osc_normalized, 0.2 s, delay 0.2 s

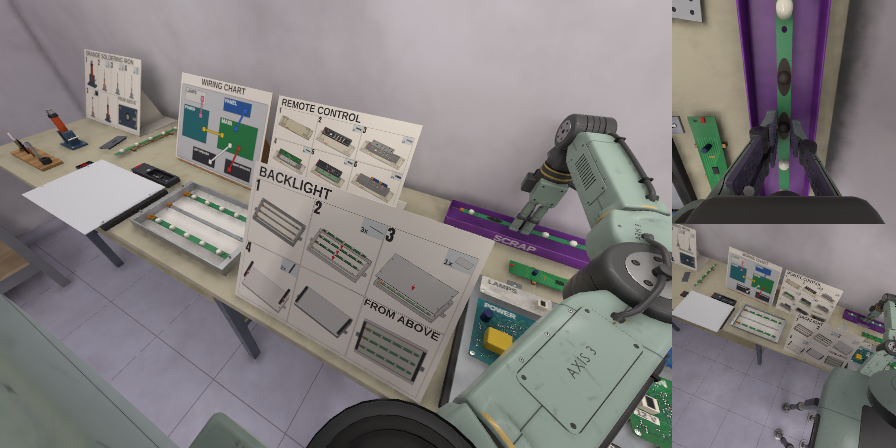R 893 -150 49, 0 0 -100, 100 -2 0, 15. Base. Camera 228 39 526, 63 34 -70, 48 -88 0

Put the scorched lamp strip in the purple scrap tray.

[0.000, 0.002, -0.045, 0.000, 0.000, 0.000, 0.50, 0.000, 0.000, 0.000]
